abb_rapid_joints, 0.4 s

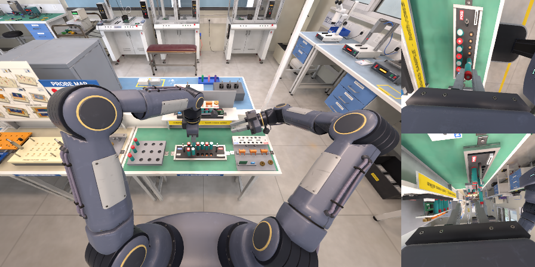R joints 26 44 15 80 35 73 -119, 535 -163 165, 0 91 -42, -100 0 0, 32. L joints -25 39 3 88 -22 65 129, 473 31 160, 0 0 -100, -100 0 0, 17. Torso joints 537. Base. Head 0 50. Camera 51 -2 696, 64 0 -77, 0 -100 0
T_ROB_R: MoveAbsJ [26.4,44.0,15.0,79.7,34.7,73.4,-119.2], vmax, fine, tool0;
T_ROB_R: g_MoveTo 31.8;
T_ROB_L: MoveAbsJ [-25.1,38.5,3.0,88.0,-21.8,64.9,128.8], vmax, fine, tool0;
T_ROB_L: g_MoveTo 16.9;
Set_torso [536.8];
Set_base [0.0,0.0,0.0];
Set_head [0.0,49.9];

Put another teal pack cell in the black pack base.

T_ROB_R: MoveAbsJ [26.3,44.0,14.9,79.7,34.6,73.3,-119.1], vmax, fine, tool0;
T_ROB_L: MoveAbsJ [-27.1,39.9,3.2,87.1,-21.4,64.9,130.8], vmax, fine, tool0;
T_ROB_L: g_MoveTo 0.0;
Set_base [0.2,-0.2,0.0];
